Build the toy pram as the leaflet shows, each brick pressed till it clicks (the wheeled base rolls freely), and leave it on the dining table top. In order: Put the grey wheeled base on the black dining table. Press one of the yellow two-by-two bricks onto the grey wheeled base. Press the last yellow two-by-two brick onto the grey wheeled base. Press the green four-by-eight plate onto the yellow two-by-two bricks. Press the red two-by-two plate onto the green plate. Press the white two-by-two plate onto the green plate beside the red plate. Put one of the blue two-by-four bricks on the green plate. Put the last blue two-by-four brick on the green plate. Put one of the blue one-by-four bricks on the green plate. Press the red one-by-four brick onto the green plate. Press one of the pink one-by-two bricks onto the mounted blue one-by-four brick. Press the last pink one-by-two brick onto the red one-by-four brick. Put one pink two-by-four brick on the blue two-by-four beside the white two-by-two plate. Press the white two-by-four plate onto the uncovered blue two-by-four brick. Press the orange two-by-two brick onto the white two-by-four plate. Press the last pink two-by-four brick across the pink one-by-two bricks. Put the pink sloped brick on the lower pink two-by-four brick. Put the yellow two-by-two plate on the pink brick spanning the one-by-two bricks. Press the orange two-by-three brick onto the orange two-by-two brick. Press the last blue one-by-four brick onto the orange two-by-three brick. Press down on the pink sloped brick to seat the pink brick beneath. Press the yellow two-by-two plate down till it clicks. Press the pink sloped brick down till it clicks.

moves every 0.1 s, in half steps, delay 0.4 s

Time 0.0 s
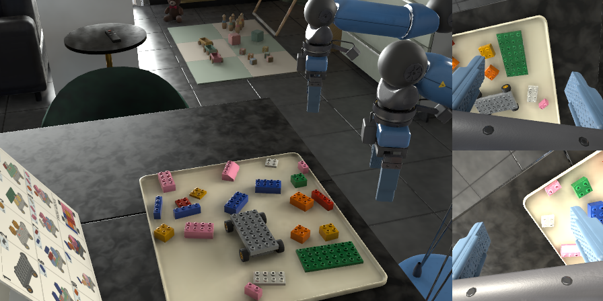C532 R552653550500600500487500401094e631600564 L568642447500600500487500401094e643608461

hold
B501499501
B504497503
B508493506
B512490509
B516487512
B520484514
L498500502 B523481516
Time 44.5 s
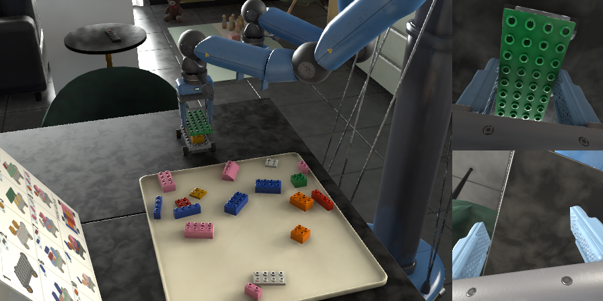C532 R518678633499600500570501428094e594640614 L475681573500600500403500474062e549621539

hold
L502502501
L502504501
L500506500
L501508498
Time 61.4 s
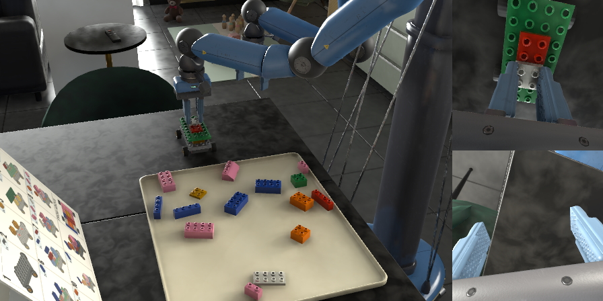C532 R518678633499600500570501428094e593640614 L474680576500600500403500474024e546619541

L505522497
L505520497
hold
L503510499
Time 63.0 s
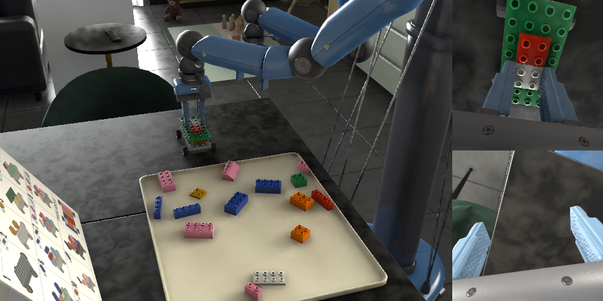C532 R518678633499600500570501428094e593640614 L474682576500600500403500474033e547619541

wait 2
L500490500
L503482497
L513478485
L527480469498502499540
L545490447500506500540
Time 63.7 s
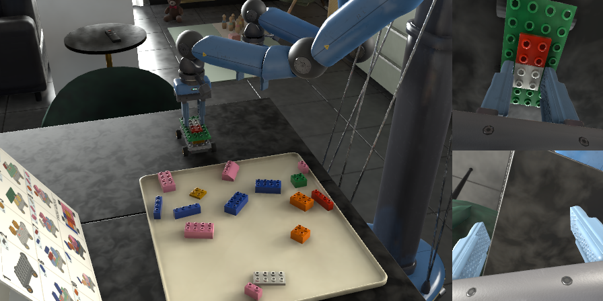C532 R518678633499600500570501428094e593640614 L474682576500600500403500474033e547619541

L560502427501510498540
L569510418501514498540
L570512416500516500540
L572512414498518499535
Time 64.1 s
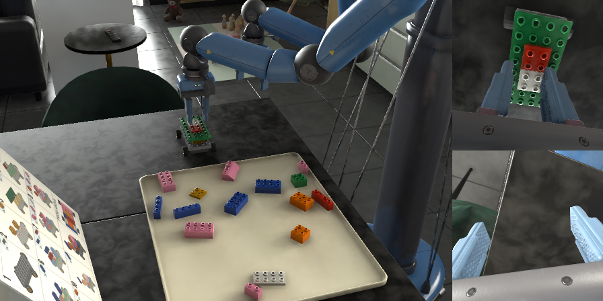C532 R518678633499600500570501428094e593640614 L478677571499600500403499475033e550622539

L572510414498518499500
L572510414498518499500
L571510414498518499500
L570510416499516497500
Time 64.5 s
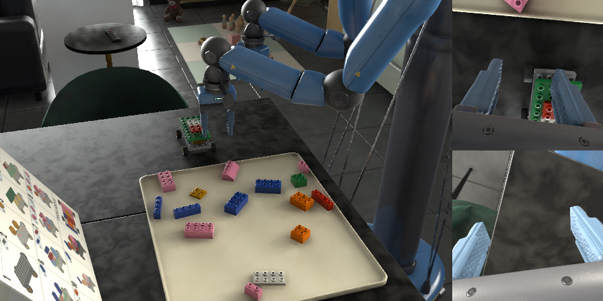C532 R518678633499600500570501428094e593640614 L493679553500600501401500486065e565634528

L569510418501516498500
L562510428500512500500
L552508439498508499500
L536506455498506499500
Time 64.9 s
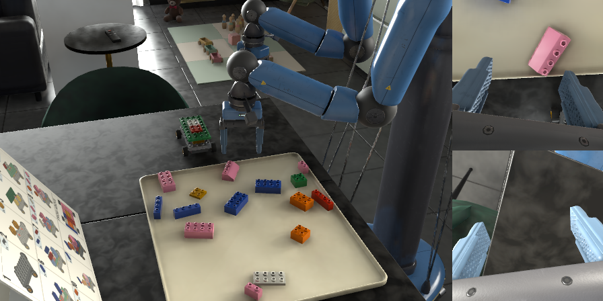C532 R518678633499600500570501428094e593640614 L509681534500600500400500499078e583640519

L525504470
L511502487
hold
L500500500
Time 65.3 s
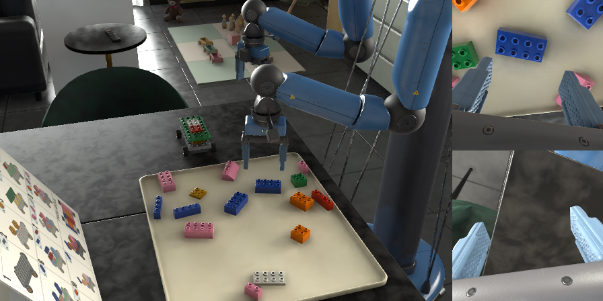C532 R518678633499600500570501428094e593640614 L522683519500600500400500508078e598642515

hold
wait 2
L498514499500502500500
L497530497
L499542497500502500500
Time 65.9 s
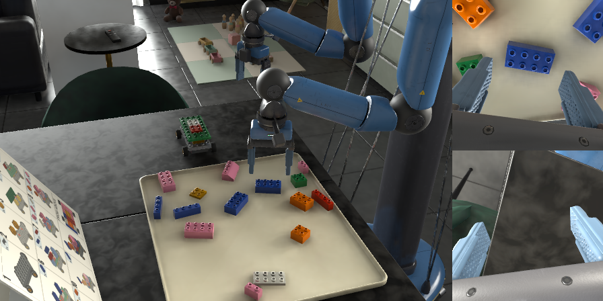C532 R518678633499600500570501428094e593640614 L524683517500600500400500508078e602642515

L499546497
L501536498
L500524500500500500460
L500514500500500500460
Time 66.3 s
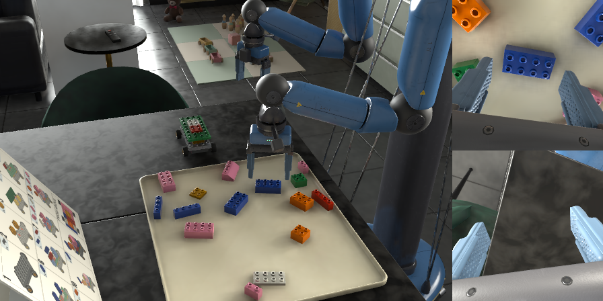C532 R518678633499600500570501428094e594640614 L523688516500600500400500509078e602642515

L500506500500500500460
L500502500
hold
L500500500500500500460
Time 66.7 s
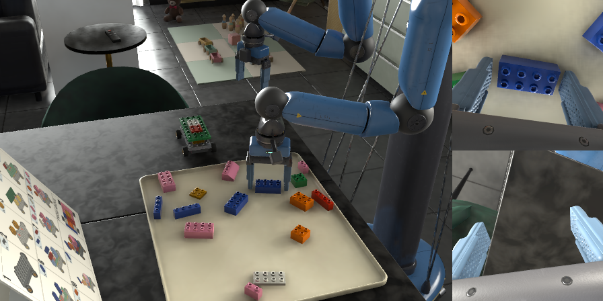C532 R518678633499600500570501428094e593640614 L523695516500600500400500510078e603642515

L500500500500500500490
L500500500500500500490
L500500500500500500490
hold
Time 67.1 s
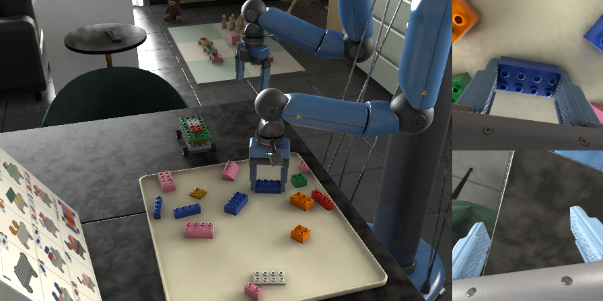C532 R518678633499600500570501428094e593640614 L523695516500600500400500510063e603642515

hold
L500484500
L497468503
L485460514500498500500
L472460529500496500500
L453468548500490500500
L439476562500486500500
L430478572500482500500
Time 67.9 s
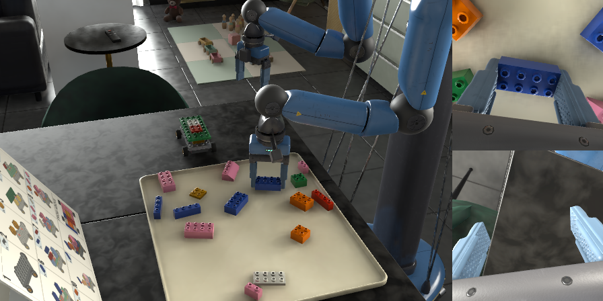C532 R518678633499600500570501428094e593640614 L523692516500600500400500510062e602642515

L424478576502478501500
L422476575502478501500
L424476576502478501500
L424476576502478501500
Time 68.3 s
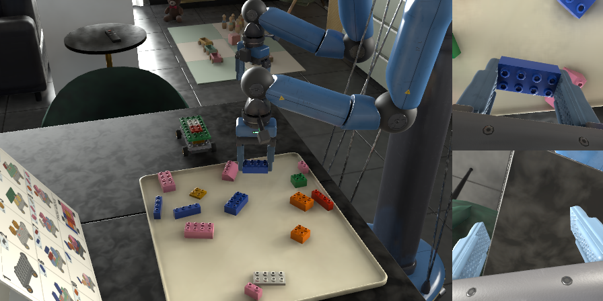C532 R518678633499600500570501428094e594640614 L514685526500600500400500503062e591642516

L427478573500480500500
L436480565499486502500
L446484556501490503500
L456498542502494501500
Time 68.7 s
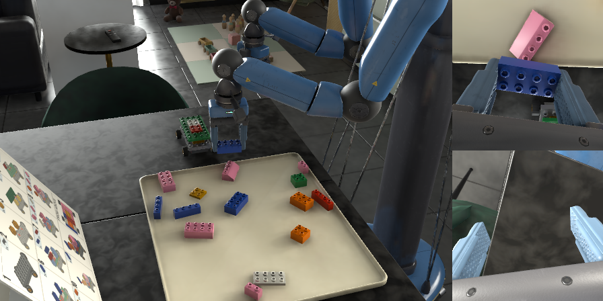C532 R518678633499600500570501428094e594640614 L497680543500600500401500486062e572637522

L471510530
L485516514
L494516504
L500512500
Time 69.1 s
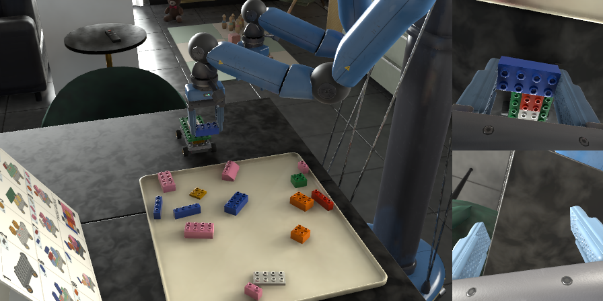C532 R518678633499600500570501428094e594640614 L482676557500600500403500475062e557629530

hold
hold
hold
hold
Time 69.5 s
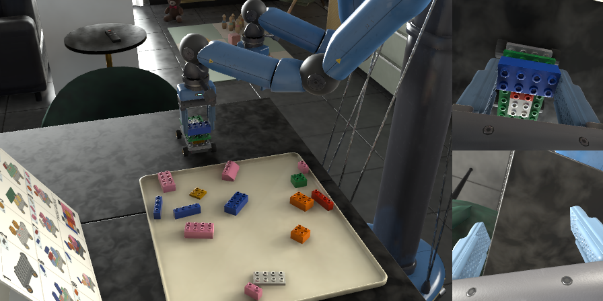C532 R518678633499600500570501428094e594640614 L478679561500600500403500474062e553626533

L501502498
hold
L501504498
L500504500
L499504502
L499504502
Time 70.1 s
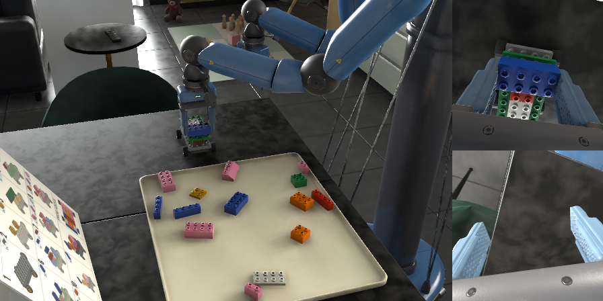C532 R518678633499600500570501428094e593640614 L478680561500600500403500474062e553626533

L502512501
L504520499
L506528496
L508534494
